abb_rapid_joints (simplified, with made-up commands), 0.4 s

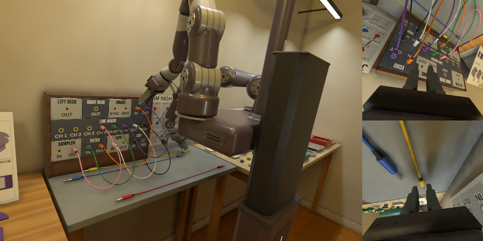R joints -18 80 10 69 127 -50 -27, 486 -197 38, -1 -64 -77, 100 -1 0, 22. L joints -21 5 17 137 70 -29 -31, 414 162 334, 59 26 -76, -41 91 -1, 22. Torso joints 831. Base. Camera -372 647 456, 72 -66 -21, -65 -75 12
T_ROB_R: MoveAbsJ [-17.6,79.5,9.8,69.3,127.2,-50.0,-26.8], v10, fine, tool0;
T_ROB_R: g_MoveTo 21.5;
T_ROB_L: MoveAbsJ [-20.9,5.5,16.7,137.0,70.5,-28.7,-30.5], v10, fine, tool0;
T_ROB_L: g_MoveTo 22.5;
Set_torso [830.8];
Set_base [0.0,0.0,0.0];

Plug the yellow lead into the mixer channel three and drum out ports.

T_ROB_R: MoveAbsJ [-17.6,82.6,9.6,66.6,127.0,-49.9,-26.6], v50, fine, tool0;
T_ROB_L: MoveAbsJ [-21.0,5.5,16.7,137.0,70.5,-28.7,-30.5], v10, fine, tool0;
T_ROB_L: g_MoveTo 22.0;
